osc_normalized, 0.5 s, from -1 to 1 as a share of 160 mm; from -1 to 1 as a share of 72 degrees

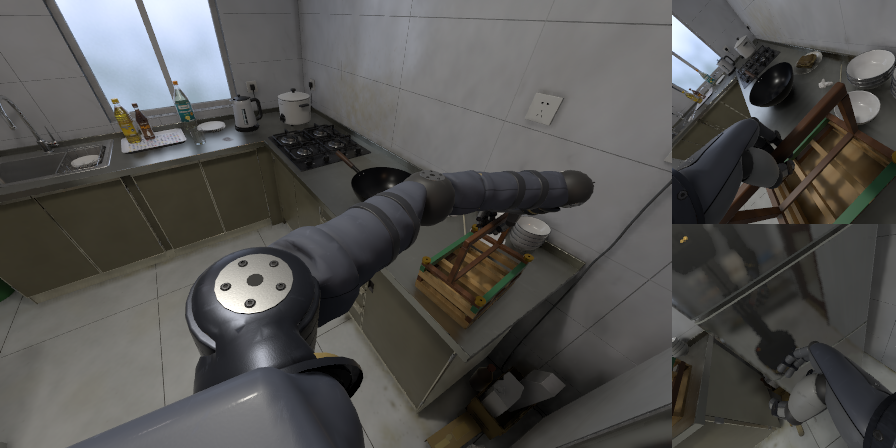R 426 -153 136, 37 77 -52, 82 -54 -21, 40, tips 15 20 124, 24 75 125, 6 74 125, -10 40 66, -22 39 59. L 696 401 250, 0 0 -100, -4 -100 0, 0, tips 17 -40 123, 22 -57 125, 4 -45 122, -12 -48 119, -29 -51 109. Base. Head 67 40. Camera 84 79 719, 30 70 -64, 92 -40 0

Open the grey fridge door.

[0.000, 0.000, 0.000, 0.000, 0.000, 0.000, 0.16, 0.000, 0.000, 0.000, 0.000, 0.000, 0.000, 0.000, 0.000, 0.000, 0.000, 0.000, 0.000, 0.000, 0.000, 0.000, 0.000, 0.000, 0.000, 0.000, 0.000, 0.000, -0.03, -0.007, 0.146, 0.011, -0.004, -0.130, -0.001, 0.002, -0.204, 0.019, -0.002, -0.160, 0.014, 0.001, -0.172, 0.008, 0.000, 0.000, 0.000, 0.000, 0.000]
